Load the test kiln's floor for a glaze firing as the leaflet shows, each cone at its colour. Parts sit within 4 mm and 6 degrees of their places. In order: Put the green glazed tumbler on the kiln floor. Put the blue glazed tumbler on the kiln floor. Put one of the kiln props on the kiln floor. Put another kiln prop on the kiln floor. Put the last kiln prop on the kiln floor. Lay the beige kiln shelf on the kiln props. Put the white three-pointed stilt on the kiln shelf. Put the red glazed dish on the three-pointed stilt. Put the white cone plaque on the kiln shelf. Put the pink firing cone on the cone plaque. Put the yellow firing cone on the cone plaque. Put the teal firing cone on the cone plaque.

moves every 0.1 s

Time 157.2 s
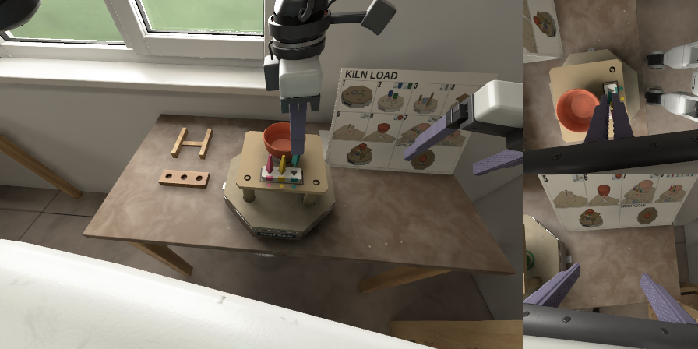C553 R588569315509595529595500470112e628531242 L516566319513599498492499400008e432500313

L500521500e498508503
L500511501
hold
hold
hold
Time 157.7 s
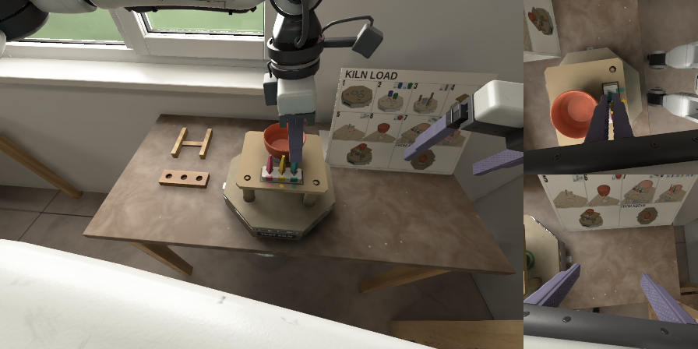C553 R588569315509595529595500470112e628531242 L516570319514599498492499400008e432502314

L501501499502501500500
L502504499504501500500
L501505499504501500500
L500505500503501500500
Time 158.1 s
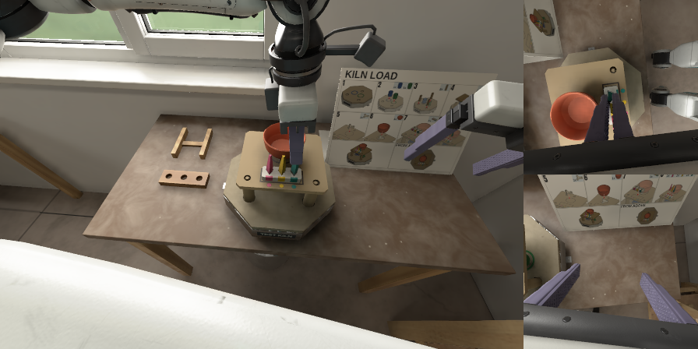C553 R588569315509595529595500470112e628531242 L516572319514599502491503400008e432502314

L500506501
L500506500
L500506500
L500505500
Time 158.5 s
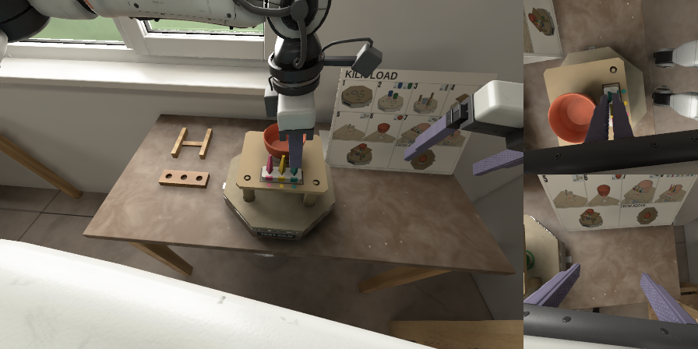C553 R588569315509595529595500470112e628531242 L516574319514599503491505401008e432503314

L500503500
hold
hold
L500501500500500500506
hold
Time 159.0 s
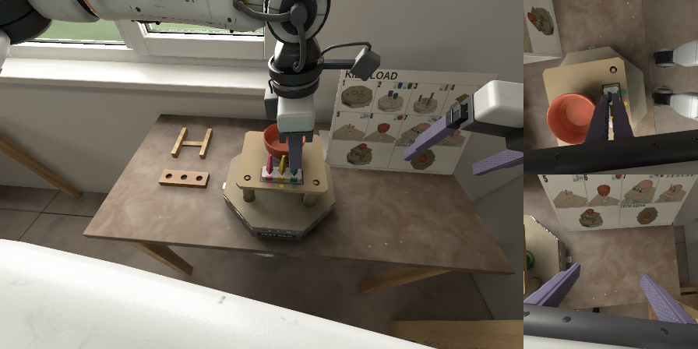C553 R588569315509595529595500470112e628531242 L516575319514599503491505401009e432503315

hold
hold
L500497500
L499492499
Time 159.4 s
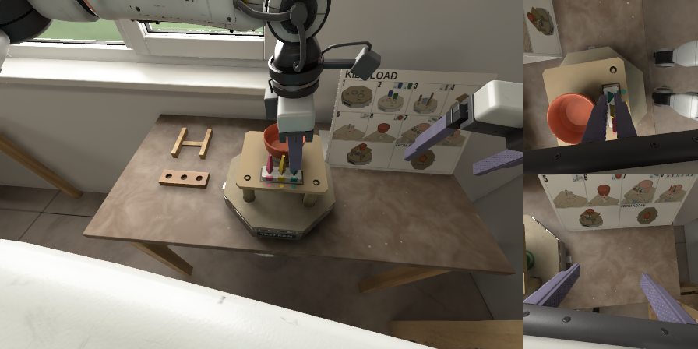C553 R588569315509595529595500470112e628531242 L516574319514599503491505401014e432503314

L498486499
L497482500
L494476502502499500503
L487469504504499500500
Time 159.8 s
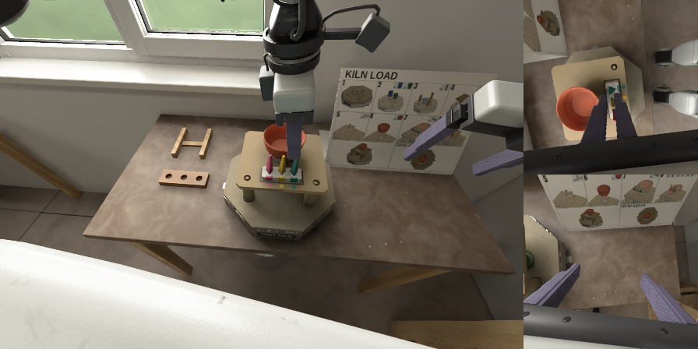C553 R588569315509595529595500470112e628531242 L514567319514599505491506401014e430500313

L477466506506499500518
L465469510507499501500
L457476514508499501525e463489484
L453483516508499501500
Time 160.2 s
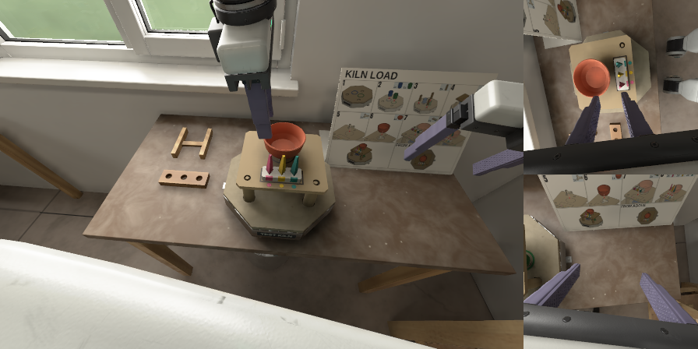C553 R588569315509595529595500470112e628531242 L500553324514598516493517402040e416494307

L454489515507499501500
L456493515507499501500
L463497512505499501500
L474499508503499501500
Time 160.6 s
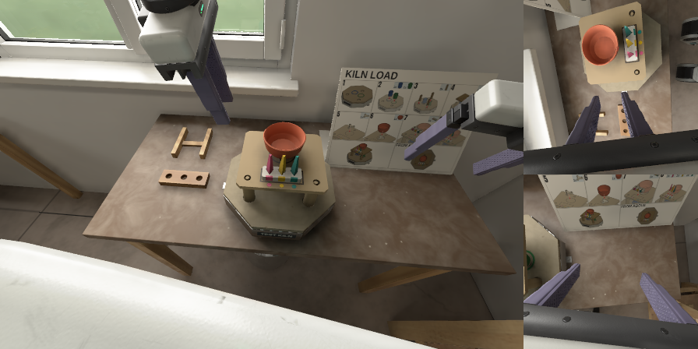C553 R588569315509595529595500470112e628531242 L480550331513596526494527404040e399497301

L485500505
hold
hold
hold
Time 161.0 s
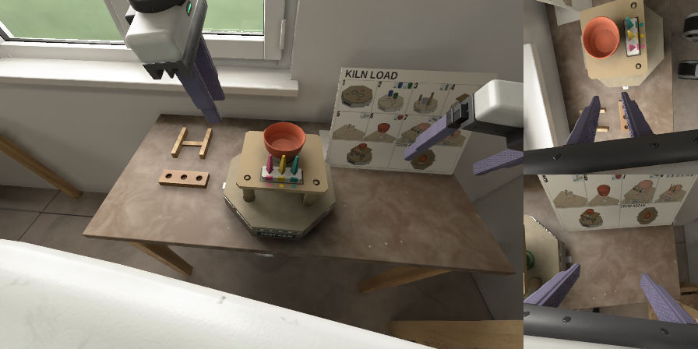C553 R588569315509595529595500470112e628531242 L477550331512596527494528404040e396498299

L500500500
hold
hold
hold
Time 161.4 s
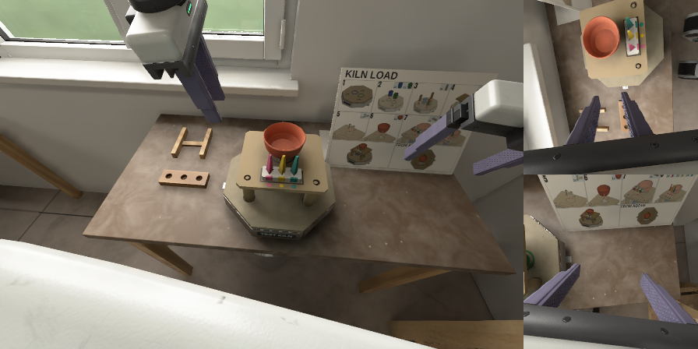C553 R588569315509595529595500470112e628531242 L477550331512596527494528404040e397498299

hold
hold
hold
hold
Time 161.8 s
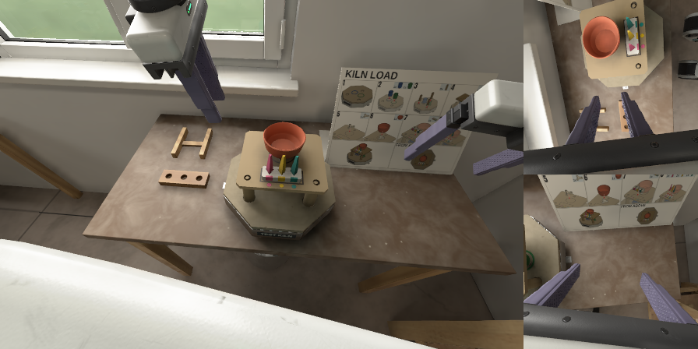C553 R588569315509595529595500470112e628531242 L477550331512596527494528404040e397498299

done
